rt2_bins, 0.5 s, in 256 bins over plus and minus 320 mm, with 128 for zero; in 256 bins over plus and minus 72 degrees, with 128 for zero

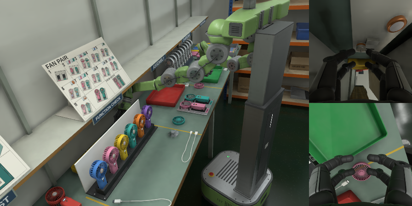R 482 -264 80, -1 -11 -99, -99 14 0, 28, tips 18 -22 130, 18 22 130, -18 22 131, -18 -21 130. L 544 595 45, -24 64 -73, -94 -34 0, 25, tips 19 20 147, 18 -21 147, -18 -20 147, -18 20 147. Base. Camera -535 1221 913, 65 -56 -51, -70 -71 -10

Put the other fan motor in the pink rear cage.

0 128 128 128 128 128 128 199 128 128 128 128 128 128 128 128 128 128 128 128 128 128 128 128 128 128 227 128 125 128 128 130 128 128 130 128 128 126 128 128 128 128
